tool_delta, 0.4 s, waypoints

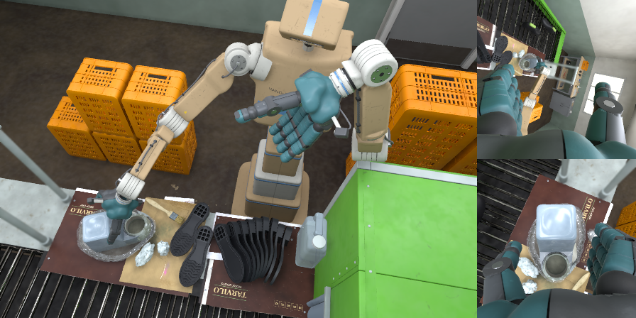R -477 1278 473, -50 86 -10, -22 -1 98, 147, tips 0 -88 181, 43 85 184, 14 85 184, -14 85 184, -43 85 184. L 78 651 460, -79 57 -23, -54 -82 -18, 156, tips 0 97 180, 43 -93 183, 14 -93 183, -14 -93 183, -43 -93 183. Camera 1480, 2 86 50, 100 -2 0

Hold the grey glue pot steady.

R498498567500500499494t500500500i500500500m500500500r500500500l500500500 L500500501
